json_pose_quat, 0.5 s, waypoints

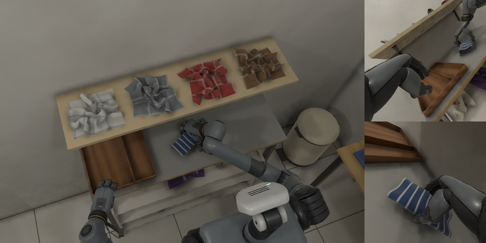R 573 -22 53, 3 2 -100, 89 46 3, 68, tips 17 3 124, 27 87 125, 6 87 125, -16 85 121. L 412 362 143, 46 -22 -86, -79 35 -51, 26, tips 17 -25 123, 25 -67 124, 6 -68 124, -14 -68 121. Base. Camera -73 291 1501, 44 -19 -88, -34 -94 3
{"right": {"position": [0.573, -0.022, 0.053], "rotation": [0.007, 0.521, 0.853, 0.014], "gripper": 0.068, "thumb": [0.017, 0.003, 0.124], "index": [0.027, 0.087, 0.125], "middle": [0.006, 0.087, 0.125], "ring": [-0.016, 0.085, 0.121]}, "left": {"position": [0.412, 0.362, 0.143], "rotation": [0.138, -0.523, 0.811, -0.223], "gripper": 0.026, "thumb": [0.017, -0.025, 0.123], "index": [0.025, -0.067, 0.124], "middle": [0.006, -0.068, 0.124], "ring": [-0.014, -0.068, 0.121]}, "base": [0.000, 0.000, 0.000]}

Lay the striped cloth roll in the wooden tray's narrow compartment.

{"right": {"position": [0.568, -0.010, 0.053], "rotation": [0.004, 0.426, 0.905, 0.017], "gripper": 0.053, "thumb": [0.017, 0.011, 0.124], "index": [0.027, 0.085, 0.125], "middle": [0.006, 0.085, 0.125], "ring": [-0.016, 0.082, 0.121]}, "left": {"position": [0.411, 0.362, 0.143], "rotation": [0.137, -0.523, 0.811, -0.222], "middle": [0.006, -0.067, 0.124]}}
